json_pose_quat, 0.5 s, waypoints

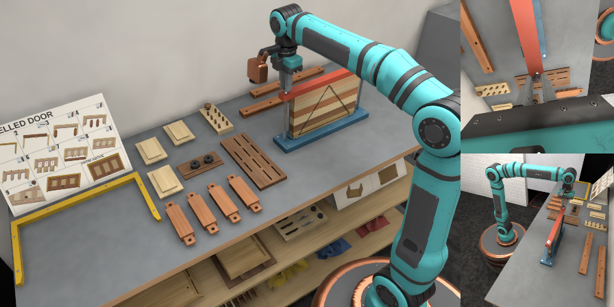R 641 111 265, 0 0 -100, -99 -17 0, 18. Base. Camera -309 616 915, 72 -22 -66, -35 -93 -8
{"arm": {"position": [0.641, 0.111, 0.265], "rotation": [0.001, 0.765, -0.644, 0.000], "gripper": 0.018}, "base": [0.000, 0.000, 0.000]}

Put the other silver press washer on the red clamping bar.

{"arm": {"position": [0.641, 0.111, 0.259], "gripper": 0.014}}
